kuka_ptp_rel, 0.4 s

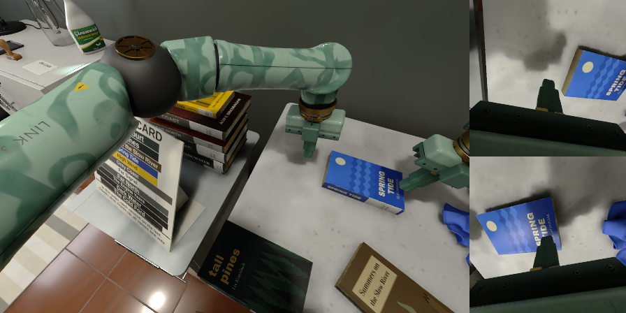R joints 68 69 -46 113 122 -112 91, 497 -335 814, 6 17 -98, -28 -94 -18, 0. L joints 112 -10 -103 57 134 -87 74, 561 -125 813, -5 -17 -98, -27 -94 18, 0. Torso joints 165. Base. Head 9 52. Camera 224 15 1188, 61 9 -78, 15 -99 0

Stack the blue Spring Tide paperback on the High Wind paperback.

R: PTP_REL {A1 0.63, A2 -0.43, A3 -0.37, A4 0.39, A5 0.13, A6 -0.69, A7 1.17}
L: PTP_REL {A1 0.14, A2 0.94, A3 0.06, A4 1.25, A5 -0.22, A6 0.45, A7 0.07}
SET_base({forward 2.5, left -37.7, turn_left -0.01})
